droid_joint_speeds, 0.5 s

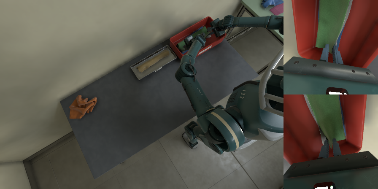R joints 82 45 -104 79 -110 50 -45, 608 -285 57, 42 1 -91, 91 -1 42, 14. L joints 84 -8 -113 52 -106 57 -19, 600 -67 56, 43 -2 -90, -90 1 -43, 14. Torso joints 463. Base. Camera 129 479 1133, 30 -8 -95, -51 -85 -9

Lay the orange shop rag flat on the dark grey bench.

[0.03, 0.07, 0.00, 0.12, 0.00, 0.06, 0.04, 0.72, 0.05, 0.05, 0.02, 0.15, 0.02, 0.05, 0.06, 0.74, 0.000, 0.000, 0.000, 0.000]
